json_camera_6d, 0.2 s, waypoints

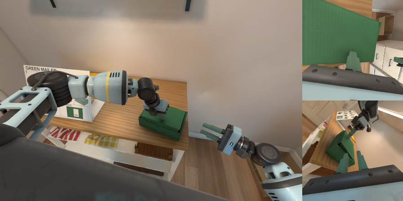R 238 127 524, -81 -34 47, 13 -90 -42, 26. L 59 86 606, 39 64 67, 83 8 -56, 0. Base. Head 15 44. Camera 593, 0 -72 -70
{"right": {"position": [0.238, 0.127, 0.524], "rotation": [-0.568, 0.281, -0.773, 0.127, -0.899, -0.420], "gripper": 0.026}, "left": {"position": [0.059, 0.086, 0.606], "rotation": [0.413, -0.765, 0.494, 0.825, 0.084, -0.559], "gripper": 0.000}, "base": [0.000, 0.000, 0.000], "head": [0.262, 0.769]}

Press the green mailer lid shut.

{"right": {"position": [0.244, 0.127, 0.518], "rotation": [-0.565, 0.281, -0.775, 0.129, -0.898, -0.420], "gripper": 0.026}, "left": {"position": [0.057, 0.100, 0.616], "rotation": [0.414, -0.763, 0.496, 0.825, 0.085, -0.558], "gripper": 0.000}, "base": [0.000, 0.000, 0.000], "head": [0.262, 0.769]}
